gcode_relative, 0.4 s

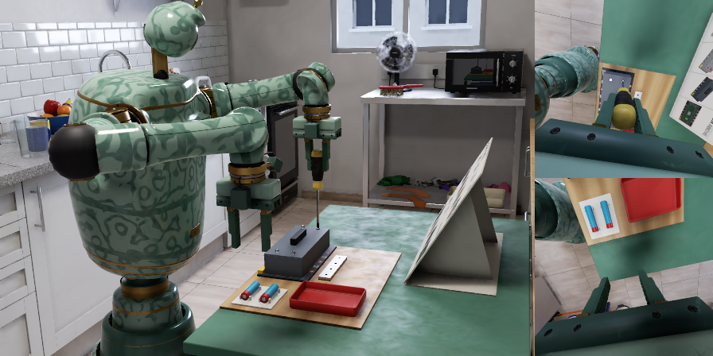R 417 -338 177, 0 1 -100, 99 -11 0, 50. L 452 104 226, 1 3 -100, 99 -15 1, 29. Base. Camera 768 -1375 568, -28 93 -24, 96 28 -3

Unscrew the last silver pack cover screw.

T2 G91 G1 X-2.4 Y-0.6 Z0.1 A0.6 B0.3 C44.0 S19.0
